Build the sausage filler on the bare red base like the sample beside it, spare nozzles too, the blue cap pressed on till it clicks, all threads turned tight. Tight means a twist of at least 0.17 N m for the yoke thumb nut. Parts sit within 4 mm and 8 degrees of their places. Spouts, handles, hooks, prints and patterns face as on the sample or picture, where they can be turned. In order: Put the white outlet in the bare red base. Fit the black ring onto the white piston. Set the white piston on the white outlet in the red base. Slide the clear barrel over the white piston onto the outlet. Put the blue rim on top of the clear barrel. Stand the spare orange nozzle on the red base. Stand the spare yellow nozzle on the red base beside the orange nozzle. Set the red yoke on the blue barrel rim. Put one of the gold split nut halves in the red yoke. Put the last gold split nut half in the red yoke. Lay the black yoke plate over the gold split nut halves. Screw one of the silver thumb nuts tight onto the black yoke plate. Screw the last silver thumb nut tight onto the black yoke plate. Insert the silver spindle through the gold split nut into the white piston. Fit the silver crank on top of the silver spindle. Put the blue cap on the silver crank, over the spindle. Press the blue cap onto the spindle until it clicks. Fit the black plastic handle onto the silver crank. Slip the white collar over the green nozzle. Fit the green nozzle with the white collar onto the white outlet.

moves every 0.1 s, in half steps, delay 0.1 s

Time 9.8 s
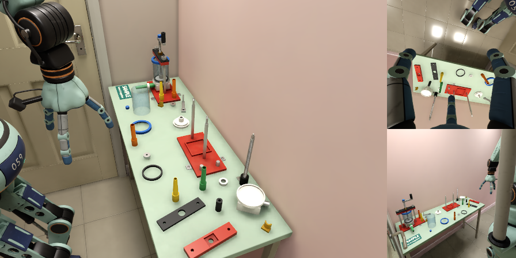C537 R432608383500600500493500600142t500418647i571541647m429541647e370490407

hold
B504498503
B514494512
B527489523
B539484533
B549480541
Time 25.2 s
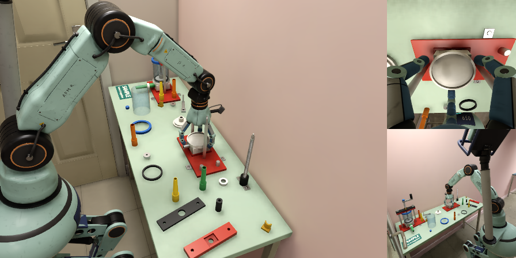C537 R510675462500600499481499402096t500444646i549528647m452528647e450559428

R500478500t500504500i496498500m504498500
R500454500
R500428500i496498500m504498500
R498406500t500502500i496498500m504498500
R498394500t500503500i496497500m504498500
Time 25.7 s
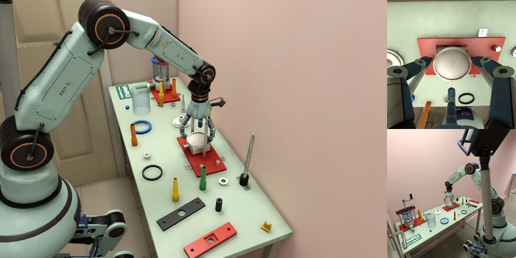C537 R510663462500600499481499402089t500447646i546526647m455526647e444553424

R493392495t500504500i496498500m503498500
R482396487t500502500m502498500
R458418472t500509499i488493498m512493498
R436442454t500504500i495497500m505497500
R419472442500498500500t500501500i501500500m499501500
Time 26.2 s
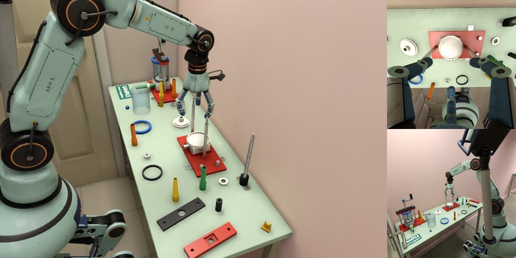C537 R503637457500600499481499402072t500454646i537522646m463521646e430542416

R414498439
R414522437
R418540438500500502500
R430558441i501501500
R439572445
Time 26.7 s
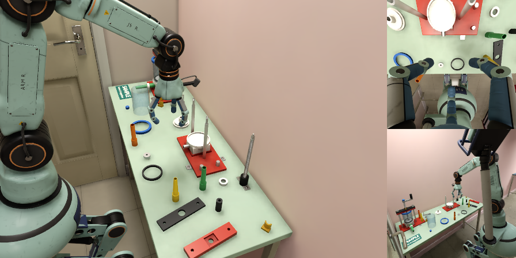C537 R481641441501600500482500402078t500453646i541523646m459524647e412535406

R450584452
R458592458500498500500
R468598467
R479602479
R489598490
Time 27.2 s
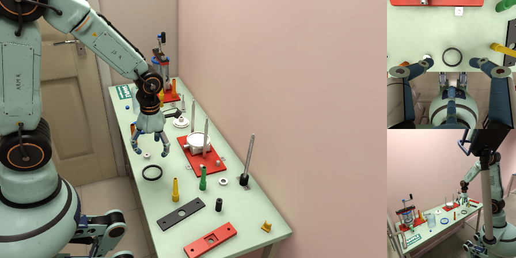C537 R469665430500600500483500402078t500453646i541524646m459524647e419537408

R498584498
R500558500
R500532500
R500512500
hold
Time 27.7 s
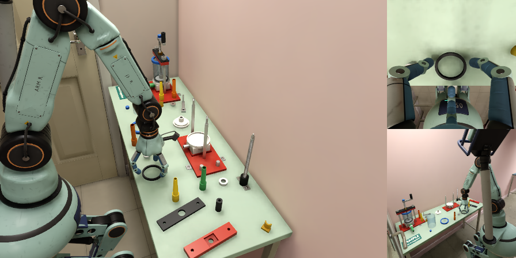C537 R468682429500600500483500402078t500453646i541524646m459524647e430542413

hold
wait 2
R498500502
R498502502
R500506502
R500510500
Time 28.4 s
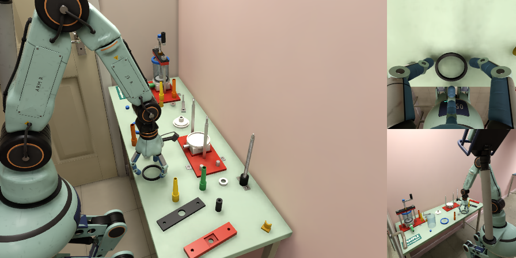C537 R468682429500600500483500402078t500453646i541524646m459524647e431542413

R500512500
R500510500
R502510500
R500510500
R500510500
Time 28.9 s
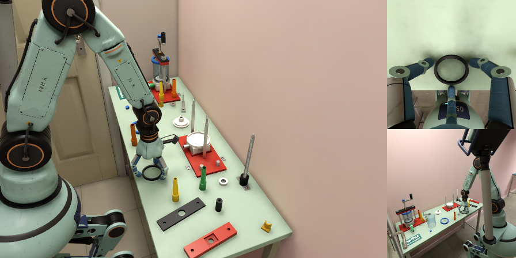C537 R468685429500600500483500402078t500453646i541524646m459524646e433544414

R500500500
hold
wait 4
Rt500503500i497498500m503498500
hold
Ri497498500
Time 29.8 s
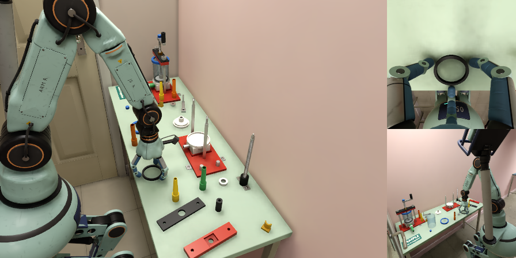C537 R468685429500600500483500402075t500455646i539523646m460523646e433544414

R500500500t500502500i497498500m503498500
Rt500502500i497498500m503498500
Rt500502500m503498500
Rt500503500i497499500m503498500
Ri498499500
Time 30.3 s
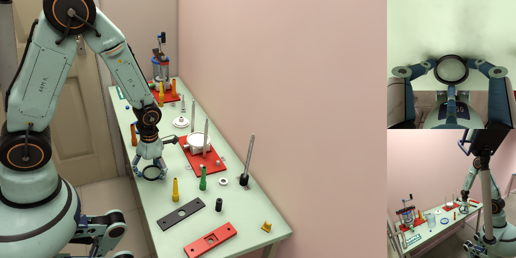C537 R468685429500600500483500402068t500457646i536521647m463521646e433544414

Rt500503500i498499500m503498500
hold
Rm502499500
Rm501500500
R500494500
